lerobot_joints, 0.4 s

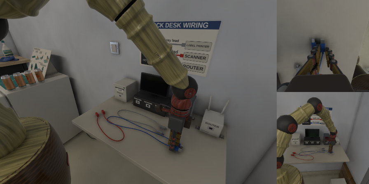R joints 21 33 23 84 0 41 37, 624 -230 29, 0 0 -100, -85 -53 0, 15. Torso joints 233. Base. Camera 312 -476 483, 43 77 -47, 87 -49 1
{"j1.pos": 21.2, "j2.pos": 32.5, "j3.pos": 22.7, "j4.pos": 83.8, "j5.pos": -0.1, "j6.pos": 40.6, "j7.pos": 36.8, "grip.pos": 11, "t1.pos": 232.8, "forward.pos": 0.0, "left.pos": 0.0, "turn_left.pos": 0.0}

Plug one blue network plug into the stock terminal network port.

{"j1.pos": 19.2, "j2.pos": 29.0, "j3.pos": 21.6, "j4.pos": 85.1, "j5.pos": 0.0, "j6.pos": 44.3, "j7.pos": 16.8, "grip.pos": 6, "t1.pos": 233.0, "forward.pos": 0.0, "left.pos": 0.0, "turn_left.pos": 0.0}
